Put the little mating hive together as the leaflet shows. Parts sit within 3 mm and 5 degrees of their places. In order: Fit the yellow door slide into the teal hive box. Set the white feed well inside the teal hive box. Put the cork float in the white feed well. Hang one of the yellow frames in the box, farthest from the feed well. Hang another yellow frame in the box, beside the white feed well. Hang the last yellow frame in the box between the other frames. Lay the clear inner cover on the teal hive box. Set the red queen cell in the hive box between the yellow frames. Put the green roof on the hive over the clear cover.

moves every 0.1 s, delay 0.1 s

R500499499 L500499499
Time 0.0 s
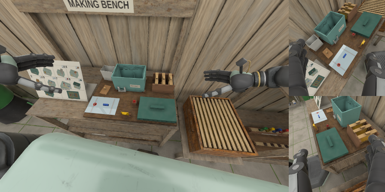C554 R576587328423555533543505590126t500425645i523574647m500574647r477574647e642568232 L408566324560561552544530415126t500576645i523426647m500426647r477426647e360557217 E512554

Li500498499r500498499
Li500490495r500490495
Li500486493r500486493
Li500480489r500480489
Li500485491r500485491
Li500487491r500487491
Li500491492r500491492
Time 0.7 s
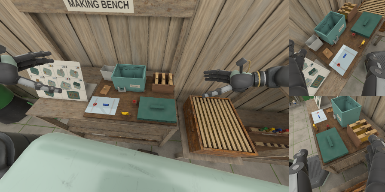C554 R575587328423555533543505590126t500425645i523574647m500574647r477574647e642568232 L408566324560561552544530415126t500576645i523407637m500426647r477407637e360557217 E512554

hold
hold
R500498498 L500498498
R500493498e500493500 L500493498i500499500r500499500e500494500
R500486499e500486500 L500486499i500500501r500500501e500486500
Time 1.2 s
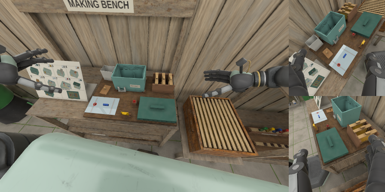C554 R575587327423555533543505590126t500425645i523574647m500574647r477574647e642568232 L408566324560561553544530415126t500576645i523398629m500426647r477398629e360557217 E512554

R500480499e500482501 L500480499i500500501r500500501e500481501
R500476499e500481502 L500476499e499480502
R500478499e500483502 L500478499e500481503
R500480499e499483501 L500481499i500499499r500499499e500482501
R500481499e500481500 L500481498e500481500
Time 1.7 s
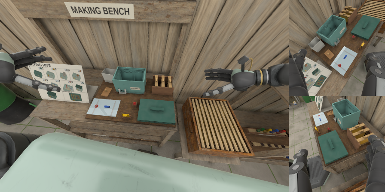C554 R575585327423555533543505590126t500425645i523574647m500574647r477574647e642567232 L408564324560561553544530415126t500576645i523399630m500426647r477399630e360556218 E512554

R500481499e500481500 L500481498e500481500
R500481498e500482500 L500481498e500481500
R500480499e500481500 L500480499e500480501
R500480499e500482501 L500481499e500481501
R500481499e500482501 L500481499e500482501
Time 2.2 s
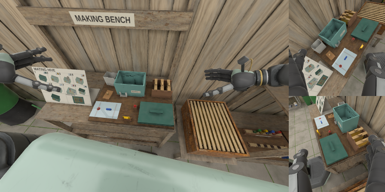C554 R575586327423555533543505590126t500425645i523574647m500574647r477574647e642567232 L407564324560561553544530415126t500576645i523399630m500426647r477399630e360556218 E512554

R500481499e500482500 L500481499e500482501
R500483499e500483500 L500483498e500483500
R500482498e500483500 L500482498e500483500
R500483498e500484500 L500483499e501482501
R500482499e500482500 L500482499e500481501
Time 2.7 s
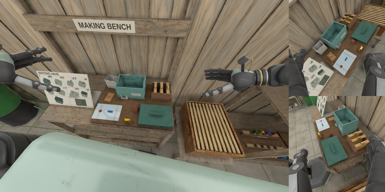C554 R575585327423555533543505590126t500425645i523574647m500574647r477574647e642567232 L407564324560561553544530415126t500576645i523399630m500426647r477399630e360556218 E512554

R500483499e500482500 L500483499e501482500
R500487499e500483499 L500487498e501484498
Le501491498
R500498498
L500499499
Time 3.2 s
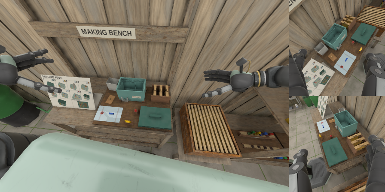C554 R575588328423555533543505590126t500425645i523574647m500574647r477574647e642567232 L408567324560561552544530415126t500576645i523399630m500426647r477399630e360557217 E512554

hold
hold
R506499500t500501500i500499500m500499500r500499500 L504499505501502501500t500499500m500502500
R514499500501501500500t500505500i500495500m500495500r500495500 L508500512503504502500t500495500m500505500
R523500502502502499500t500508500i500492500m500492500r500492500 L513502519504506503500t500492500m500508500
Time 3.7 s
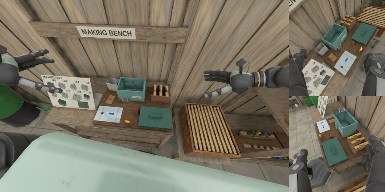C554 R576588328423555533543505590126t500425645i523573647m500573647r477573647e642567232 L408567325560561552543530415126t500575645i523399630m500426647r477399630e360557218 E512554

R531500503503503497500t500510500i500490500m500490500r500490500 L518503522505507503500t500490500m500510500
R539499504506506495500t500510500i500490500m500490500r500490500 L524506527506509503500t500490500m500510500
R547499504508508493500t500508500i500490500m500490500r500490500 L530509531507510503500t500491500m500511500
R548500504509509493500t500507499i500489499m500489499r500489499 L535512532508511501500t500493500m500511500
R545502504509509493500t500506499i500489499m500489499r500489499 L539515531509511499500t500494500m500511500
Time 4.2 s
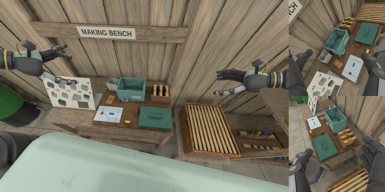C554 R595588330430557544550495586104t500438646i523559647m500559647r477559647e644561223 L419570339564559549528540413104t500562646i523399630m500441647r477399630e356554233 E512554

R536509502509508493500t500506500i500489500m500489500r500489500 L540518527508510498500t500494499m500511500
R526517501508508493500t500507499i500489500m500489500r500489500 L541519524507509496500t500493499m500511500
R516530500508509493500t500508499i500489500m500489500r500489500 L543521521507508494500t500492499m500511500
R509540499508509493500t500509500i500489500m500489500r500489500 L543523518506507493500t500492500m500512500
R506547498509509492500t500510500i500488500m500488500r500488500 L543525515506505491500t500491500m500512500
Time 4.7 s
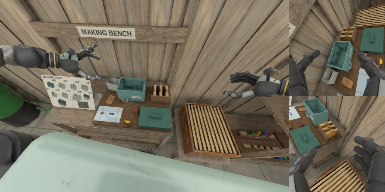C554 R612596332446557563561474575079t500447645i523543646m500543646r477543646e643546210 L442580353576549543514551415078t500553645i523399630m500457647r477399630e354552252 E512554

R506551498509510491500t500510500i500494500m500494500r500494500 L543526512505503490500t500491500m500511500
R505555498509511491500t500510500i500495500m500495500r500495500 L544529508504502488500t500491500m500505500
R505554498509511491500t500510500i500496500m500496500r500496500 L544530506504500487500t500491500m500504500
R505554498508511490500t500511500 L541533503503497485500t500491500
R505554498507510490500t500503500i500498500m500498500r500498500 L539537499501494484500t500490500
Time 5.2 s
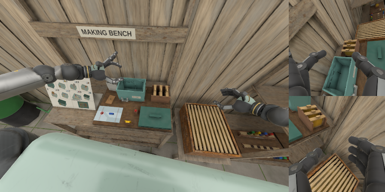C554 R616624332468552579566453558056t500459645i523532647m500532647r477532647e643548209 L467595360586531541519555419055t500542645i523399630m500469647r477399630e358553271 E512554

R505551499506509491500t500513498i500492499m500492499r500492499 L534540495498491483500t500497499i500499499m500507498r500499499
R504546499505507493500t500502500i500499500m500499500r500499500 L529543492497488483500t500488498i500501501m500520494r500501501
R504536499503504496500t500502500i500499500m500499500r500499500 L519543489495484485500t500498500i500499499m500499500r500499499e524536534
R503528499502502498500t500500501i500503500m500503500r500503500 L512543486493483486500m500496501
R501518499i500502500m500502500r500502500 L505543483492482488500t500500501i500498498m500489503r500498498
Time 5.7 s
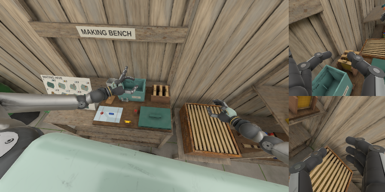C554 R620650332486547587566439544042t500468645i523528646m500528646r477528646e642567212 L484617358582508556548541423031t500531644i523399631m500482644r477399631e367567290 E512554

R500510499 L499543481491481490500
R499504499 L494541478491481492500i500497497r500497497
L491540477490482494500
L489540474489482496500
L487539471489483497500e514542476
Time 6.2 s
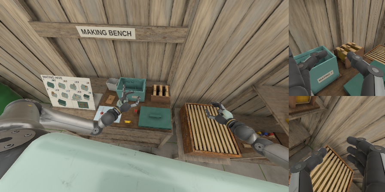C554 R620656333487546588566438543044t500469645i523530646m500530646r477530646e641572214 L483640348561508579577518439042t500531645i523400631m500472647r477400631e379591293 E512554

L485537469488483498500e509541463
L484536467488483498500e507537456
L484534463488484499500e508533452
L484532462488486500500e507527450
L484530462488486501500e507523448
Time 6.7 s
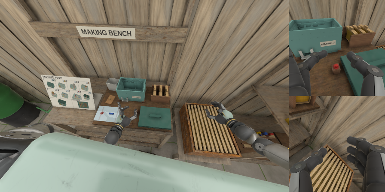C554 R620656333487547588566438543044t500469645i523530646m500530646r477530646e641572214 L474661331534525590593504464042t500531645i523400631m500472647r477400631e384612274 E512554

L484527462489487501500e508518448
L486523465491489501500e507512451
L489517471492492501500e506507458
L492511479494494501500e505504470
L494507486496496500500e504503480
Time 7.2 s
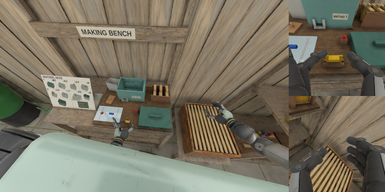C554 R620656333487546588566438543044t500469645i523530646m500530646r477530646e641572214 L466675313514543589599500484042t500531645i523400631m500472647r477400631e387620248 E512554

L496505492498497500500e503502486
L498503494e502501489
hold
L498500498
hold
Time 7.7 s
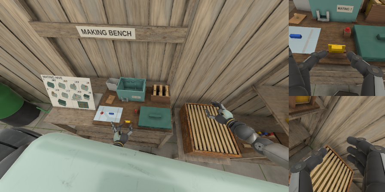C554 R620656333487547588566438543044t500469645i523530646m500530646r477530646e641572214 L465678308510547588599500489042t500531645i523400631m500472647r477400631e389621240 E512554

hold
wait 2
R499498498 L499499499
R498497498 L498499499
hold
hold
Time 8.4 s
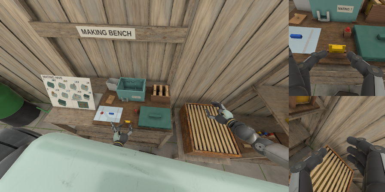C554 R620655333487547588566438543044t500469645i523530646m500530646r477530646e641572214 L464678308510547588599500489042t500531645i523400631m500472647r477400631e388620241 E512554

hold
L500504502500499500500
L501508505e506504495
L501510508500499499500e506503491
L501510510e506503490
L500508511e506503494
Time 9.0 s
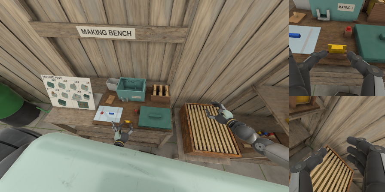C554 R620655333487547588566438543044t500469645i523530646m500530646r477530646e641572214 L465681310509547588599500490042t500531645i523400631m500472647r477400631e390622239 E512554

L500506511e505503498
L500505509
L500504507
L499502504
hold
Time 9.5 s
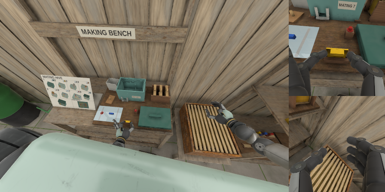C554 R620655333487547588566438543044t500469645i523530646m500530646r477530646e641572214 L465684316509547588600500490042t500531645i523400631m500472647r477400631e392623238 E512554

hold
Lt500498500i500498498m500502500r500498498
R499499499 Lt500494500m500506500
Lt500491500m500509500
Lt500489500m500505500
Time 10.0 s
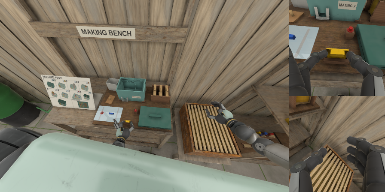C554 R620655333487547588566438543044t500469645i523530646m500530646r477530646e641572214 L465684316509547588600500490038t500529645i523400632m500473647r477400632e392623238 E512554

Lt500495500m500506500
L499500499500499500500t500490496i500499499m500518493r500499499
Lt500480491i500501501m500536483r500501501
Lt500471485i500504504m500545473r500504504
Li500506505m500546473r500506505
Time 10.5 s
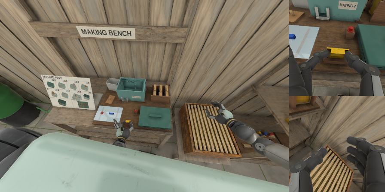C554 R620655333487547588566438543044t500469645i523530646m500530646r477530646e641572214 L465684316508547588600500491030t500524645i523401633m500476647r477401633e393623238 E512554

Lt500470485i500507505m500546472r500507505
Li500507505r500507505
hold
Li500505503r500505503
L499499499
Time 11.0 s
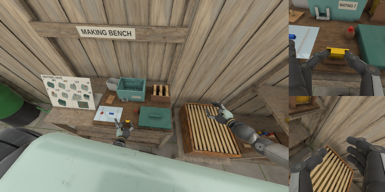C554 R620655333487547588566438543044t500469645i523530646m500530646r477530646e641572214 L465684316508547588600500491030t500524645i523410639m500476647r477410639e393623238 E512554

L499494499
L499487500i500504502r500504502
L498480501
L497477504i500504502r500504502
L496482511i500504502r500504502
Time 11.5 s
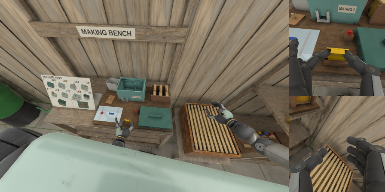C554 R620655333487547588566438543044t500469645i523530646m500530646r477530646e641572214 L465679317508547588600500491030t500524645i523416642m500476647r477416642e391622237 E512554

L494487520
L491491531501500500500
L488493539502500500500i500502501r500502501e491495526
L487492545
L486492548501500500500
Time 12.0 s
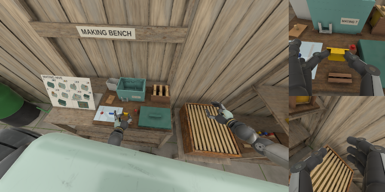C554 R620655333487547588566438543044t500469645i523530646m500530646r477530646e641572214 L462673330508546588600500491030t500524645i523419644m500476647r477419644e388620245 E512554

L485491551502500499500
L485491551502500499500
L486491547501500500500e494491527
L488492542501500500500e496492524
L490493534501500500500e498494519
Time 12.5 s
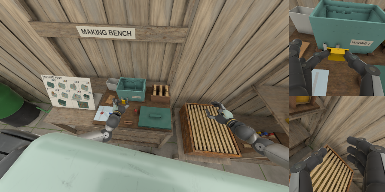C554 R620655333487547588566438543044t500469645i523530646m500530646r477530646e641571214 L455668357508543590600500491030t500524645i523420645m500476647r477420645e384616259 E512554

L492495525e499495514
L494496516
L496497509
L498499503
hold
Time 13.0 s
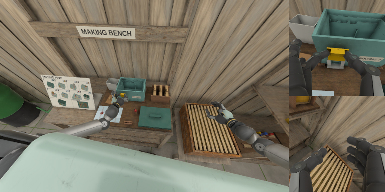C554 R620655332487547588566438543044t500469645i523530646m500530646r477530646e641571213 L452666370508543590600500492030t500524645i523420645m500476647r477420645e383613266 E512554

hold
hold
hold
L500500499502499500500
L500501499503499500500
L501503501503499499500
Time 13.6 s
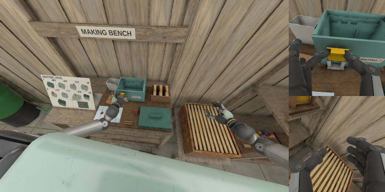C554 R620655333487547588566438543044t500469645i523530646m500530646r477530646e641571213 L452666370507541591600500492030t500524645i523420645m500476647r477420645e383614266 E512554

L501504504503499499500
L500506506
L499507505501500500500
L499507503
L499509500
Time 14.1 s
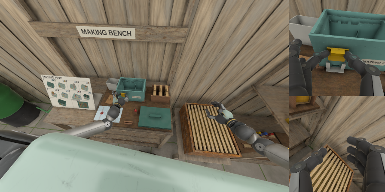C554 R620655333487547588566438543044t500469645i523530646m500530646r477530646e641571213 L452670373507538592600500493030t500524645i523420645m500476647r477420645e387617266 E512554

L499510500498500500500
L499511500497500500500
L499512501497500500500
L500514500496500500500
L499513500496500500500e502500505
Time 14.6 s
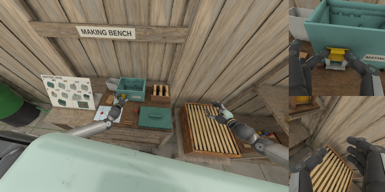C554 R620655333487547588566438543044t500469645i523530646m500530646r477530646e641571214 L452676373507542591600499493030t500524645i523420645m500476647r477420645e388618266 E512554

L499512499
L499510499499500501500
L500508499499500500500
L499504499499500500500
hold
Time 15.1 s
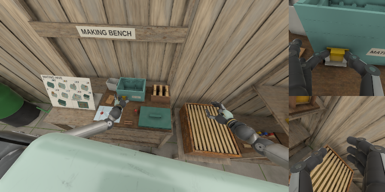C554 R620655333487547588566438543044t500469645i523530646m500530646r477530646e641571214 L452682374506545589600499493030t500524645i523420645m500476647r477420645e390619267 E512554

hold
hold
Lt500479491i500502500m500543476r500502500
Lt500490500i500503501m500519495r500503501
Lt500518506i500503501m500488504r500503501
Lt500541503i500503501m500461502r500503501
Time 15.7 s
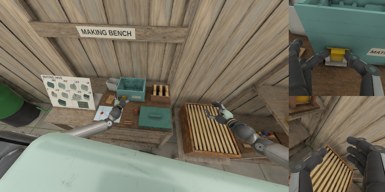C554 R620655333487547588566438543044t500469645i523530646m500530646r477530646e641572214 L452682374506545589600500493030t500525645i523422645m500477647r477422645e390619267 E512554

Lt500544500i500503501m500451499r500503501
L500501501t500538498
Lt500523495m500479495
hold
Lt500509497
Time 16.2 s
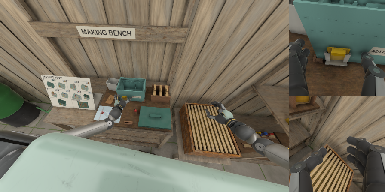C554 R620655333487547588566438543044t500469645i523530646m500530646r477530646e641571213 L452682373506545589600500493120t500567648i523425646m500430648r477425646e390619267 E512554

L499497496
L498495491t500503499
L498491484
L498486476
L498481477
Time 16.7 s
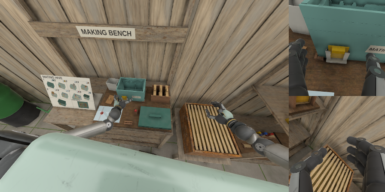C554 R620655332487547588566438543044t500469645i523530646m500530646r477530646e641571213 L452680370506546589600500493126t500576645i523425646m500426647r477425646e388618265 E512554

L498475483e486488497
L499466490499499499500t500497500i500505501m500504500r500505501
L499458497497496498500t500493500i500508501m500507500r500508501
L499460502493492495500t500490500i500511500m500510500r500511500
L498466506490486493500t500490500i500511500m500510500r500511500
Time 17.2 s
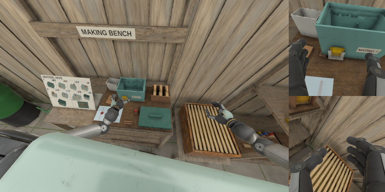C554 R620655333487547588566438543044t500469645i523530646m500530646r477530646e641572214 L451665362505548588600498495124t500572646i523430647m500430647r477430647e381613263 E512554

L495476510488483492500t500491499i500510499m500511499r500510499
L493483515487481491500t500493500i500510500m500511500r500510500
L489489520488480492500t500494499i500510500m500511500r500510500
L486494524488480493500t500494499i500511500m500511500r500511500
L484498526489479493500t500493499i500511500m500511500r500511500
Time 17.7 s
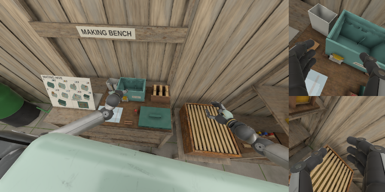C554 R620655333487547588566438543044t500469645i523530646m500530646r477530646e641572214 L448653369488566574595486528096t500560646i523446647m500447647r477446647e389618268 E512554

L484499527490478494500t500492500i500511500m500512500r500511500
L484498528491478495500t500491500i500511500m500512500r500511500
L485499528491478496500t500490500i500512500m500512500r500512500
L484499528491477497500t500490500i500512500m500512500r500512500
L484498527492477498500t500490500i500512500m500512500r500512500
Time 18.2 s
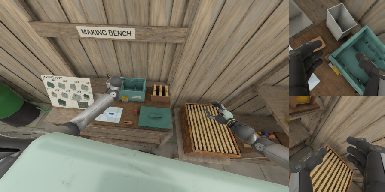C554 R620655332487547588566438543044t500469645i523530646m500530646r477530646e641571213 L440653384470581551574486566068t500550645i523462647m500464647r477462647e406622284 E512554

L485500526493477498500t500490500i500512500m500511500r500512500
L485503525494477499500t500490500i500506500m500505500r500506500
L486507524494478500500t500489500i500505500m500504500r500505500
L487510523495479501500t500488500
L488514520496483501500t500488500
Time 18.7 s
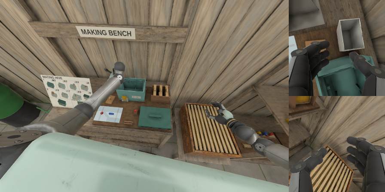C554 R620655332487547588566438543044t500469645i523530646m500530646r477530646e641571213 L433655397456587523539496592042t500536645i523476647m500476647r477476647e421613305 E512554

L488516517498489501500t500496499i500503499m500503499r500503499
L490515513499495501500t500488496i500507498m500507498r500507498
L493510507t500498500i500501500m500500501r500501500e520492510
L495505503t500497500i500501500m500501500r500501500
L498502500t500491498i500503499m500503499r500503499
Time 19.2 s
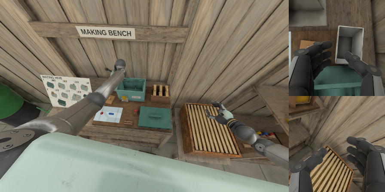C554 R620655332487547588566438543044t500469645i523530646m500530646r477530646e641571213 L428662406451587510522501598024t500523643i523481646m500481646r477481646e436606315 E512554

Lt500500501i500497500m500498500r500497500
Li500497501r500497501
Li500496501r500496501
L497502499
L495507499
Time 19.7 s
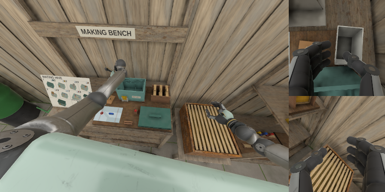C554 R620655332487547588566438543044t500469645i523530646m500530646r477530646e641571213 L428662406451587511522501598026t500523645i523479646m500479646r477479646e437605315 E512554

L494511499
L493513499
L492513499500501500500
L491513499
L491512500
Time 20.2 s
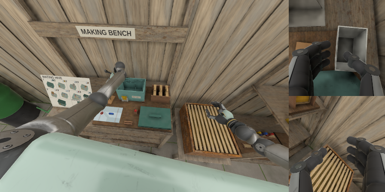C554 R620655332487547588566438543044t500469645i523530646m500530646r477530646e641571213 L425668407451586511523501597027t500523645i523478647m500478646r477478647e438606315 E512554

L492511500
L494510500
L495508500
L496504499
hold
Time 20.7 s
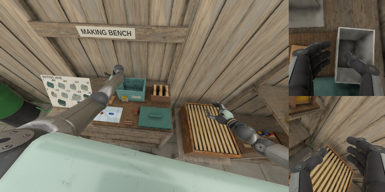C554 R620655332487547588566438543044t500469645i523530646m500530646r477530646e641571213 L422675407451586511523501597027t500523645i523478647m500478646r477478647e440605316 E512554

hold
L499499499
Lt500496500i500503500m500503500r500503500
L499499499t500495500i500505500m500504500r500505500
Lt500495500m500505500
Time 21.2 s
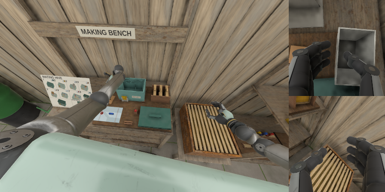C554 R620655332487547588566438543044t500469645i523530646m500530646r477530646e641571213 L422675407451586511523501597025t500522645i523479647m500479646r477479647e440605316 E512554

Lt500495500i500505500m500505500r500505500
Lt500495500i500505500m500505500r500505500
Lt500495500i500505500m500505500r500505500
Lt500495500i500505500m500505500r500505500
Lt500495500i500505500m500505500r500505500
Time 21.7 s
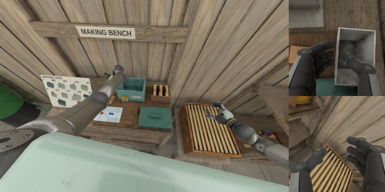C554 R620655332487547588566438543044t500469645i523530646m500530646r477530646e641571213 L422675407451586511523501597011t500515645i523486647m500487646r477486647e440605316 E512554

Lt500495500i500505500m500505500r500505500
Lt500495500i500505500m500505500r500505500
Lt500495500i500505500m500505500r500505500
Lt500499500i500502500m500502500r500502500
Lt500489494i500505497m500505497r500505497
Lt500478487i500511494m500510494r500511494
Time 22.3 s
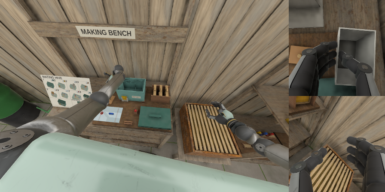C554 R620655332487547588566438543044t500469645i523530646m500530646r477530646e641571213 L421675407451586511523501597000t500510646i523492647m500492647r477492647e440605316 E512554

Lt500471481i500515492m500515492r500515492
hold
Lt500473483r500515493
hold
hold
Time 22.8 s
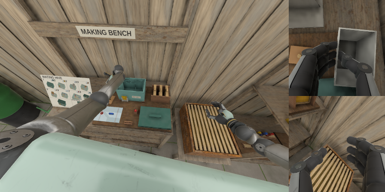C554 R620655332487547588566438543044t500469645i523530646m500530646r477530646e641571213 L421675407451586511523501597000t500508644i523494646m500493646r477493646e440605316 E512554

hold
hold
L499498498
hold
L498498498
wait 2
L499493499
